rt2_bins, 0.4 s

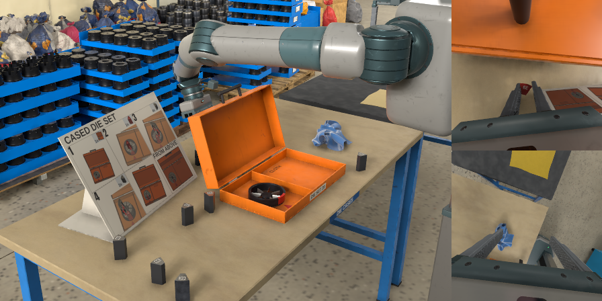R 469 -500 1159, 0 0 -100, -94 -35 0, 128. L 671 198 884, -35 -4 -94, -38 92 10, 29. Base. Camera -526 1278 1589, 66 -63 -40, -69 -72 0

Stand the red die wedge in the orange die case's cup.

0 128 128 128 128 128 128 0 150 134 196 128 128 128 218 128 128 128
